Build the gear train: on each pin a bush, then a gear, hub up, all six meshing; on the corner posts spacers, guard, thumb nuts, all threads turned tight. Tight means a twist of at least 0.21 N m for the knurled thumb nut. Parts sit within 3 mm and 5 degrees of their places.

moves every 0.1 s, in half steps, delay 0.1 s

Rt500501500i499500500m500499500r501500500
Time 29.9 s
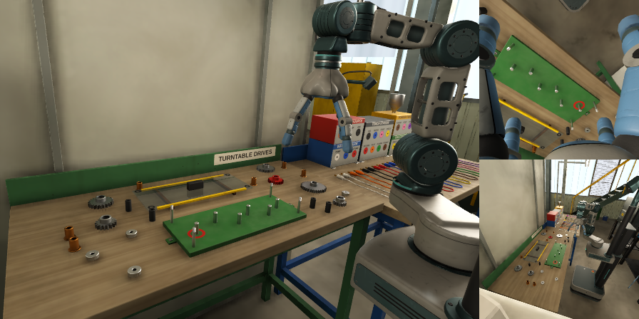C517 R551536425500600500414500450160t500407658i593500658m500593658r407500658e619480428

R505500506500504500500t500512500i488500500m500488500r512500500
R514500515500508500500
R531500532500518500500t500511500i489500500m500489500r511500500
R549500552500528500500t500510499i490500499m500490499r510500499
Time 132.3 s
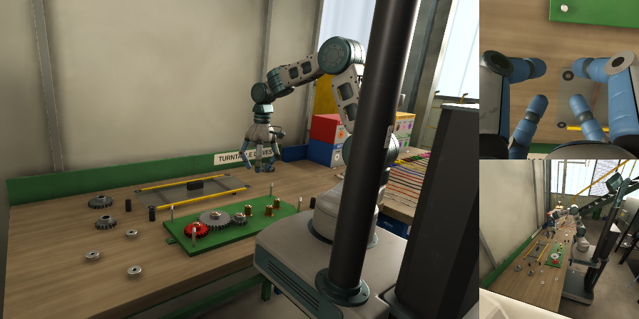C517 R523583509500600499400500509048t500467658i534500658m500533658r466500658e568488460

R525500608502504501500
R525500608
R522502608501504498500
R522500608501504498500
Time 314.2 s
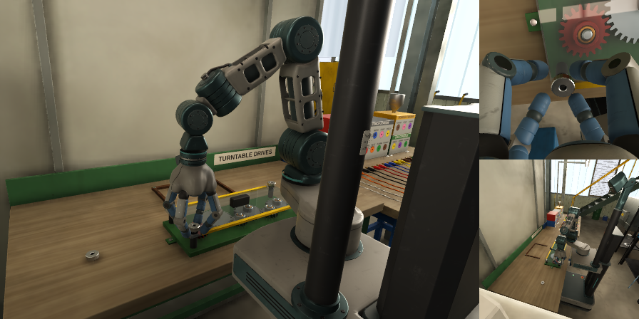C517 R478591407500600500598500482041t500470657i529500657m500530657r471500657e531483429

R500500500t500510496i486500494m500486494r514500494
R500500500t500514495i481500491m500480492r519500491
Rt500509496i486500493m500484493r514500493
Rt500492504i508500503m500505503r489500504
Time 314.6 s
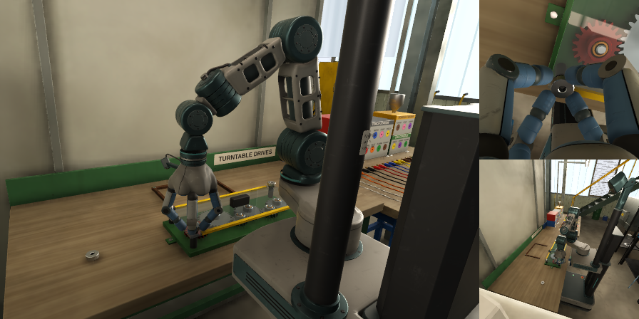C517 R478591407500600500599500513025t500480653i522500655m500524655r481500654e531483429

R500498500t500493503i501500501m500501501r497500502
R503498502502502501500t500500501i492500497m500492497r506500498
R505500503502504501500t500511496i482500492m500482492r518500492
R503500502500504500500t500512495i482500491m500481491r518500491
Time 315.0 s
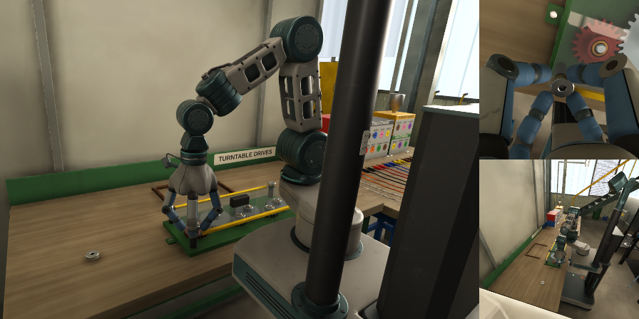C517 R478591407500600500599500512030t500475656i523500655m500525656r478500655e532482429

R500498503500528500500t500507496m500484492
R500498503500570500500
R502498501499602502500t500506497
R502498501499614502500
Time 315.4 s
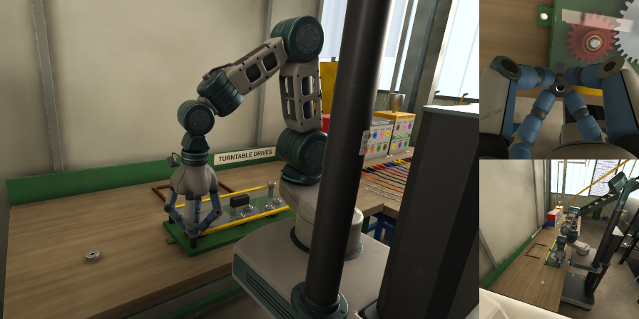C517 R478591407500600500599500489022t500480654i521500655m500522655r481500655e532482429

R500498500500616500500
R500498500498616499500
R501498498498614499500e507506497
R501498498500614500500i484500492
